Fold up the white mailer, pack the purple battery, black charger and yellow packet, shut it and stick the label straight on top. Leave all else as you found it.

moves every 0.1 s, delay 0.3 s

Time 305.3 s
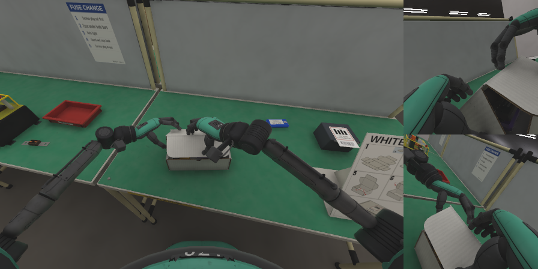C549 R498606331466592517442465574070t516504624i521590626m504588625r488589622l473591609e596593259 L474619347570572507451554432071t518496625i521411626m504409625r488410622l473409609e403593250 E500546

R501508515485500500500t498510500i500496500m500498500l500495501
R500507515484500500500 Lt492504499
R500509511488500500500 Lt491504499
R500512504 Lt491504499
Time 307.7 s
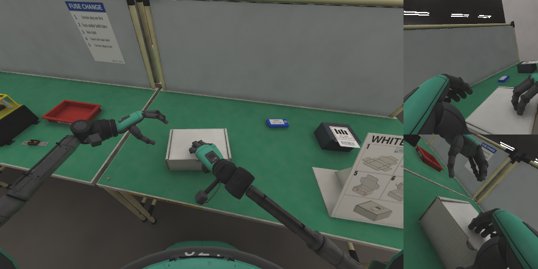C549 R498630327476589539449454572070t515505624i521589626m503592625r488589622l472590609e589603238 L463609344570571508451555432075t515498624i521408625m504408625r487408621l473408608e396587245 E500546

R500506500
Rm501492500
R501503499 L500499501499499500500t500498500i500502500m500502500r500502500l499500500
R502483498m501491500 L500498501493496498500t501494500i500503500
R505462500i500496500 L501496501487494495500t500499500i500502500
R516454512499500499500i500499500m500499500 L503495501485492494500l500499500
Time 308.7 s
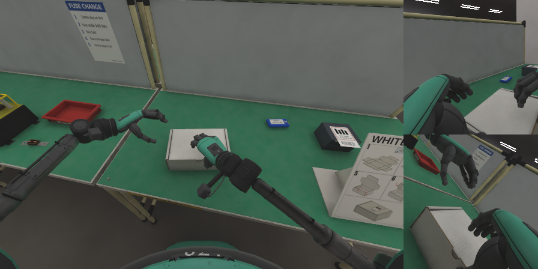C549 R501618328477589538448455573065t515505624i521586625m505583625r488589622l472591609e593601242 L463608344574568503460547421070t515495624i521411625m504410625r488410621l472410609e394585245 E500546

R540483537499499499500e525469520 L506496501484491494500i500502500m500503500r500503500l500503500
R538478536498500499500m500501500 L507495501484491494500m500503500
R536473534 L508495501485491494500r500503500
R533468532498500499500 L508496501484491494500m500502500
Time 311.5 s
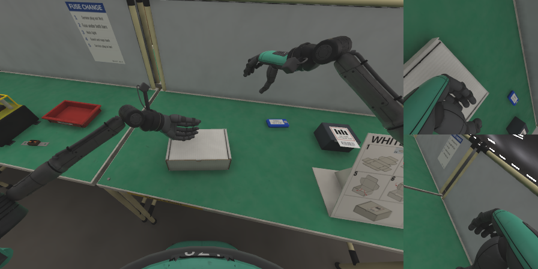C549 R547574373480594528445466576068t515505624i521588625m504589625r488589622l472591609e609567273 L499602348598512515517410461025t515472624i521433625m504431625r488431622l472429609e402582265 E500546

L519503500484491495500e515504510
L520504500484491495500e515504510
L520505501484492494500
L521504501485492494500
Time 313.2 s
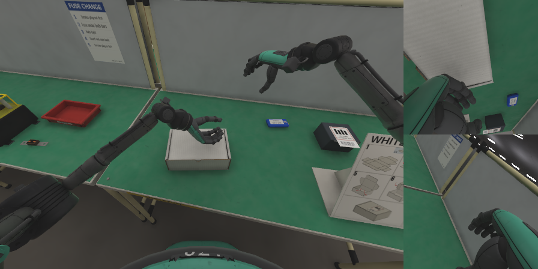C549 R548574373481594528445466576068t515505624i521588625m504589625r488589622l472591609e610567273 L519606350592507538500401517027t515474624i521432625m504432625r488432622l472430609e419588273 E500546

B498457492
B498452491
B499448491
B498445490
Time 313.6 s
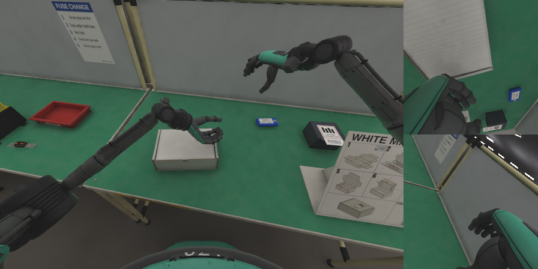C549 R547574373481594528445466576068t515505624i521588625m504589625r488589622l472591609e610567273 L519606350592507538500401517027t515474624i521432625m504432625r488432622l472430609e419588273 E500546

B498443489
B498443489
B498443490
B497445490
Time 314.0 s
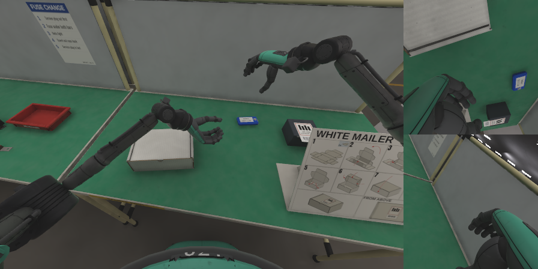C549 R547574373481594528445466576068t515505624i521588625m504589625r488589622l472591609e610567273 L519606350592507538500401517027t515474624i521432625m504432625r488432622l472430609e419588273 E500546

B498448490
B498453491
B499457492
L498500500 B499463493
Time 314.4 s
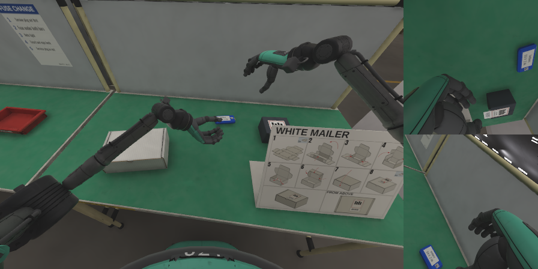C549 R547574373480594528445466576068t515505624i521588625m504589625r488589622l472591609e609567273 L519606350592507538501401517027t515474624i521432625m504432625r488432622l472430609e418588273 E500546

B499470494
B499477496
B499485497
B500493498
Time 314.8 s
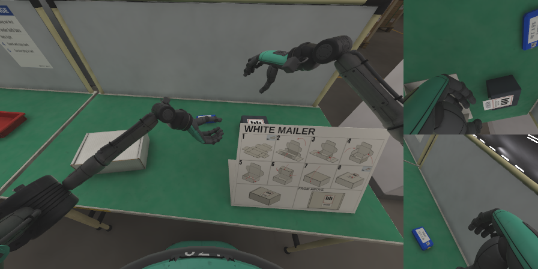C549 R547574373480594528445465576068t515505624i521588625m504589625r488589622l472591609e609567273 L519606350592507538501401517027t515474624i521432625m504432625r488432622l472430609e418588273 E500546

hold
hold
hold
hold
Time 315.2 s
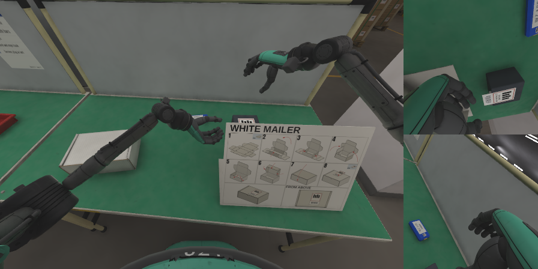C549 R547574373480594528445465576068t515505624i521588625m504589625r488589622l472591609e608567273 L519606350592507538501401517027t515474624i521432625m504432625r488432622l472430609e418588273 E500546

hold
L510512501499500500500
L518525503498500500500
L523531503498499500500
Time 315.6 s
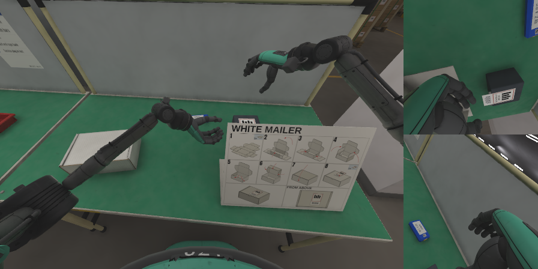C549 R547574373481594528445466576068t515505624i521588625m504589625r488589622l472591609e610567273 L519606350592507538500401517027t515474624i521432625m504432625r488432622l472430609e419588273 E500546

L524529503498499500500
L526527503
L528524504498500500500
L531520505
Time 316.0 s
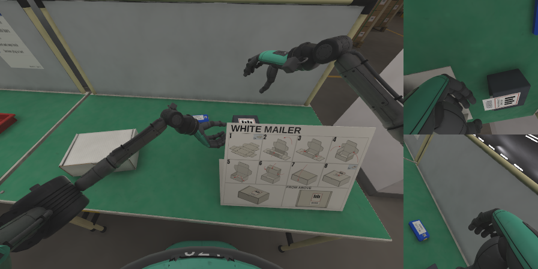C549 R547574373481594528445466576068t515505624i521588625m504589625r488589622l472591609e610567273 L525614351592508538500402519027t515474624i521432625m504432625r488432622l472430609e425591274 E500546

L531515505498499501500
L520508503
hold
L499500499500500500500
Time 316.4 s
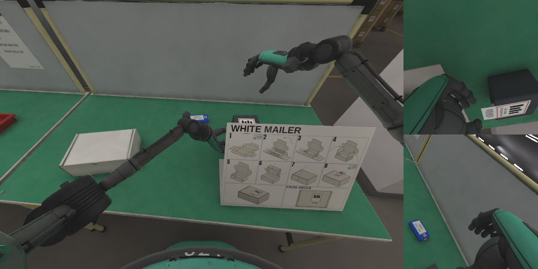C549 R547574373481594528445466576068t515505624i521588625m504589625r488589622l472591609e609567273 L537625352592508538500402521027t515474624i521432625m504432625r488432622l472430609e437592276 E500546

hold
hold
L508500503t500498500i500502500m500502500r500503500l500503500
L515501506i500501500m500501500
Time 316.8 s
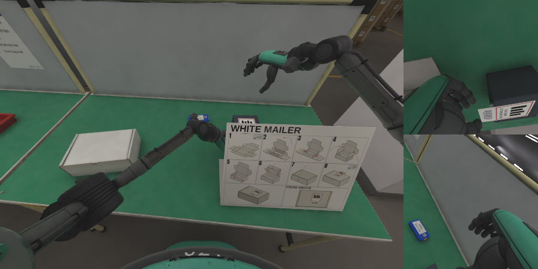C549 R547574373480594528445466576068t515505624i521588625m504589625r488589622l472591609e609567273 L542627353592509538501403522027t515474624i521432625m504432625r488432622l472430609e442592277 E500546

L519501508t501493499i500503500m500501500l500503500
L518501508t500501500i500501500
L517500508t500496500i500502500m500501500
L515500508t499501501m500502500e517491508
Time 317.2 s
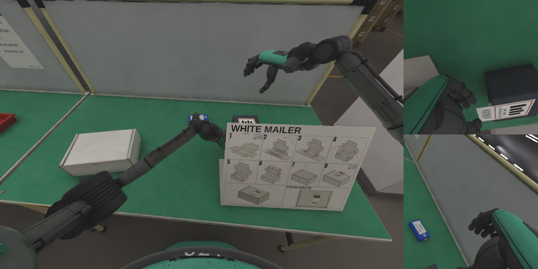C549 R547574373480594528445466576068t515505624i521588625m504589625r488589622l472591609e610567273 L545627354592509538500403522025t515473624i521433625m504433625r488434622l472432609e445591279 E500546

L510501505t500498500m500501500e510493506
Lt501493498i500505499m500502499
Lt500501500i500501500m500501500
Lt500499500i500501500m500502500r500503500l500503500
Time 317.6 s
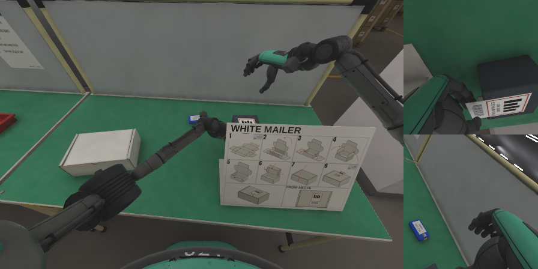C549 R547574373480594528445466576068t515505624i521588625m504589625r488589622l472591609e609567273 L553628358592509538500403523021t515470624i521435625m504434625r488435621l472433609e453588282 E500546

Lt499500501i500503501m500503501r500505500l500505500
Lm500504501
Lt500497500i500504500m500504500r500505500l500505500
Lt500496500i500506500m500505500r500505500l500505500
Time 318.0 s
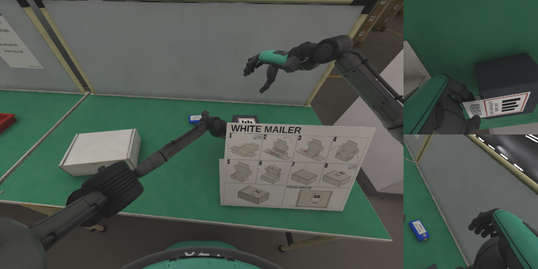C549 R547574373480594528445466576068t515505624i521588625m504589625r488589622l472591609e609566273 L554628358592509538501403522017t515468624i521437625m504435625r488435622l472433609e454587282 E500546

Li500506500m500506500r500505500l500505500
Lt500497500i500506500m500505500r500505500l501505500
Lt500496500m500506499r500505500l501505500
L500499500t500496500i500501499m500506499r500505500
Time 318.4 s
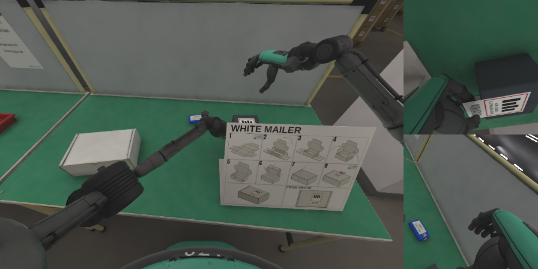C549 R547574373480594528445466576068t515505624i521588625m504589625r488589622l472591609e609566273 L554628358592509538501403522009t515465624i521442626m504440625r488442622l472440609e454587282 E500546

Lt500496500m500504500l500503500
Lt499500500i500502499m500499500r500503500l500502500
Lt500494498i500505499m500500499r500504500l500504500
Lt501490496i500507498m500502498
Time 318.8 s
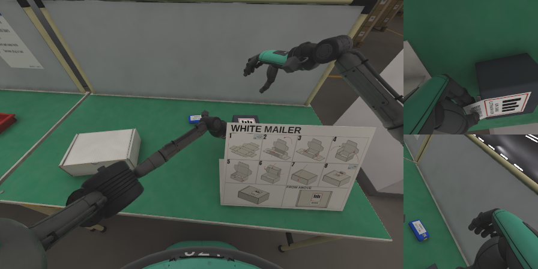C549 R547574373480594528445466576068t515505624i521588625m504589625r488589622l472591609e609566273 L554628358592510538501403523000t515461624i521446626m504447625r488448622l473446609e454587282 E500546

hold
Lm500504498
Li499506498l500501500
Lt501493498
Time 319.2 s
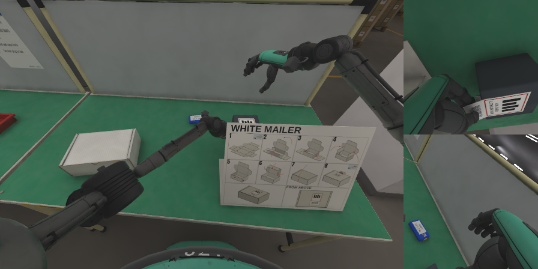C549 R547574373480594528445466576068t515505624i521588625m504589625r488589622l472591609e609566273 L554628358592510538501403523000t515460624i521448625m504447625r488452622l472450609e454587282 E500546

hold
hold
L500494500499500500500
L500488499498500500500
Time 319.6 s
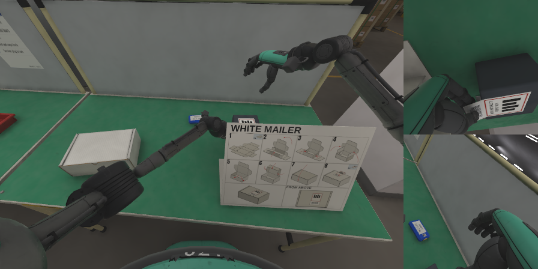C549 R547574373480594528445466576068t515505624i521588625m504589625r488589622l472591609e609566273 L554628358592510538501403523000t515460624i521448625m504447625r488453622l472451609e454587282 E500546

L500481499498500500500
L500473497498500499500t501490496i499511496m501503499
L498461495t501491496i499517494
L490461493t501489496i500508498m501504499
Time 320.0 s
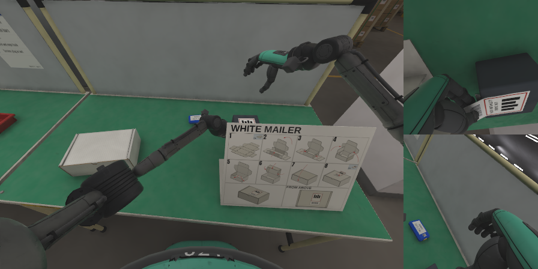C549 R547574373480594528445466576068t515505624i521588625m504589625r488589622l472591609e609566273 L553626358592511538501403524000t515459624i521444627m504447625r488453622l472451609e453587282 E500546

L477466495498501500500t500490496i500505498
L464476496496502500500t501488495i499506498m500505497e468497501
L456486497495502500500m500505497
L452492497494502500500
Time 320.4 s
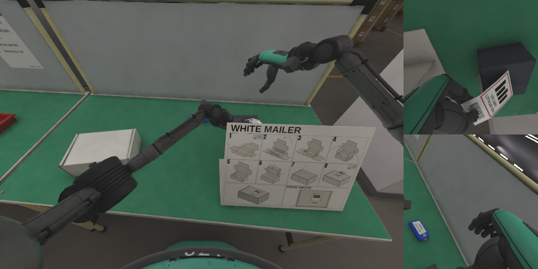C549 R547574373480594528445466576068t515505624i521588625m504589625r488589622l472591609e609567273 L552612357592511538500403526000t516457623i521446626m504447625r488453622l472451609e449586285 E500546

L451496497494502500500t500489496
L452497498494502500500
L452498498494502500500
L451497498494502500500
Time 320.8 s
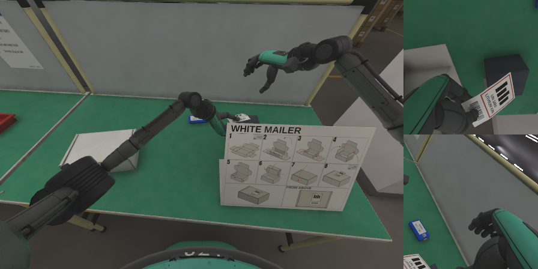C549 R547574373480594528445466576068t515505624i521588625m504589625r488589622l472591609e609567273 L535605355592514536501405533000t516457623i521445626m504448625r488453622l472451609e435585283 E500546

L451496497494502501500
L451497498494502501500e473492493
L451497498494502500500
L452496498494502500500
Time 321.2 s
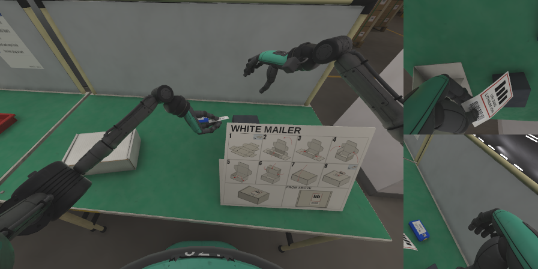C549 R547574373480594528445466576068t515505624i521588625m504589625r488589622l472591609e609567273 L514604354593517532502409540000t516457623i521445626m504448625r488453622l472451609e423585280 E500546

L452496498494502500500
L455496498494501500500
L472498499m500506497
L491499500
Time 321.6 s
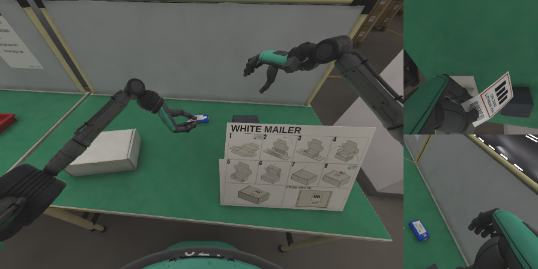C549 R547574373480594528445466576068t515505624i521588625m504589625r488589622l472591609e609567273 L494602353594520528504412548000t516457623i521445626m504448625r488453622l472451609e413581276 E500546

L500500500t500491496i500505498
Lt500493498i500504499m501505498
hold
hold
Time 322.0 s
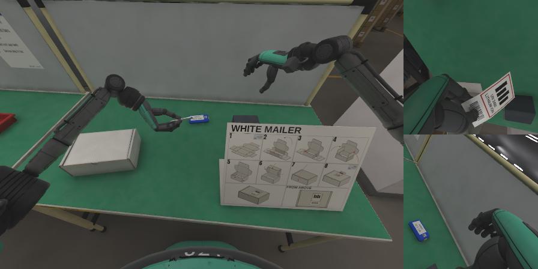C549 R547574373480594528445466576068t515505624i521588625m504589625r488589622l472591609e610567273 L481601352594522526505415553000t516457623i521445626m504448625r488453622l472451609e408579274 E500546

Li500505498m500504497 B500503502
B500511507
B499523515
B498534523
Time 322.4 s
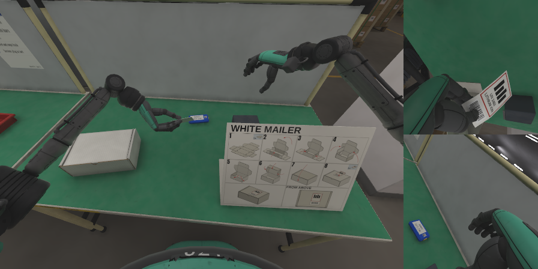C549 R547574373480594528445466576068t515505624i521588625m504589625r488589622l472591609e609567273 L481601352594522526505415553000t516457624i521445627m504448625r488453622l472451609e408579274 E500546

B498544529
B498550533
B497554535
B496554536
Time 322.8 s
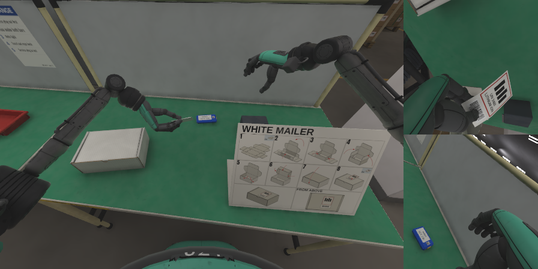C549 R547574373480594528445465576068t515505624i521588625m504589625r488589622l472591609e608567273 L481601352594522526505415553000t516457624i522444626m504448624r488453622l472451609e406579274 E500546

L501499499500501500500 B497551534
B498546531
B498538526
B498529519
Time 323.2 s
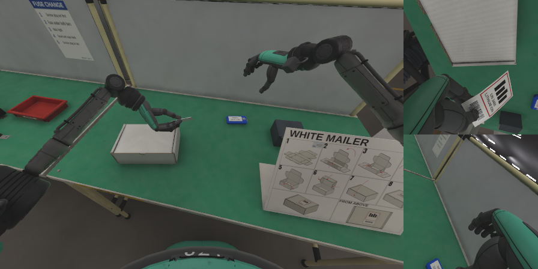C549 R547574373480594528445466576068t515505624i521588625m504589625r488589622l472591609e610566273 L481602352594522526505415553000t516457624i522444626m504448624r488453622l472451609e408579274 E500546

B499517511
hold
hold
hold
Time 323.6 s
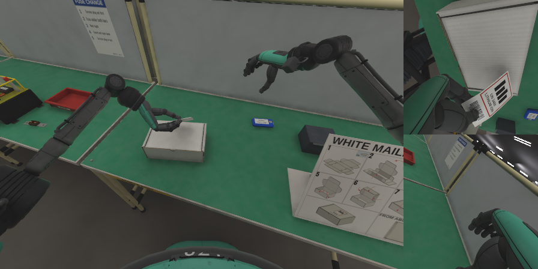C549 R548574373481594528445466576068t515505624i521588625m504589625r488589622l472591609e611566273 L482602352594521525505415553000t516457624i522444626m504448624r488453622l472451609e410579274 E500546

hold
hold
hold
hold
